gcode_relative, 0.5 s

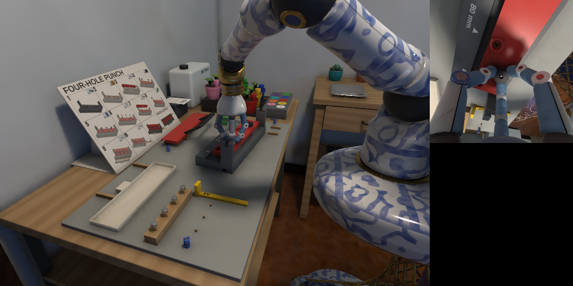R 479 -72 84, -1 1 -100, -98 19 1, 19, tips 0 -17 146, 15 9 146, -15 9 146. Base. Camera 262 648 453, 32 -83 -45, -94 -34 -3

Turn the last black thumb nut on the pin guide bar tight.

G91 G1 X-0.6 Y0.3 Z-1.4 A0.0 B0.0 C5.2 S21.4
M100 (thumb) 0.0 -14.6 6.1
M100 (index) 15.7 9.4 8.5
M100 (middle) -16.1 11.4 8.7
